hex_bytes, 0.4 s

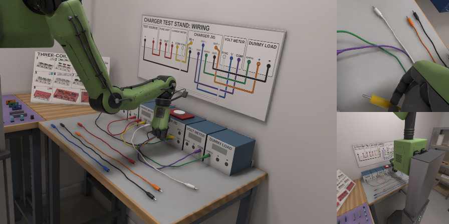R 34 474 1118, 14 92 38, -21 40 -89, 0, tips 17 37 106, 19 53 108, 6 45 65, -10 42 58. Base. Camera 536, 3 31 95, 99 -11 0

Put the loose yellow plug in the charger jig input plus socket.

52562283F9D55383BFFFF80B8247EB8097E67EA8007FF7F37FF8177EC800800800
